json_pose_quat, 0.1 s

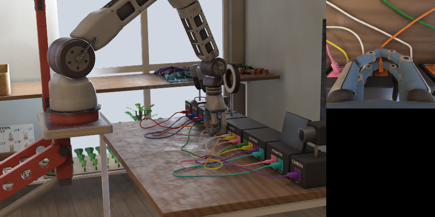R 801 115 37, 3 1 -100, 0 100 1, 0, tips 18 -5 144, 18 4 144, -18 11 145, -18 -10 145. Base. Camera 70 -1669 527, 28 94 -20, 96 -29 -3
{"arm": {"position": [0.801, 0.115, 0.037], "rotation": [0.014, 0.002, 1.000, 0.004], "gripper": 0.000, "thumb": [0.018, -0.005, 0.144], "index": [0.018, 0.004, 0.144], "middle": [-0.018, 0.011, 0.145], "ring": [-0.018, -0.010, 0.145]}, "base": [0.000, 0.000, 0.000]}

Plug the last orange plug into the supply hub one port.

{"arm": {"position": [0.810, 0.116, 0.037], "rotation": [0.017, 0.002, 1.000, 0.004], "thumb": [0.018, 0.025, 0.122], "index": [0.018, -0.037, 0.106], "middle": [-0.018, -0.037, 0.106], "ring": [-0.018, 0.037, 0.105]}}
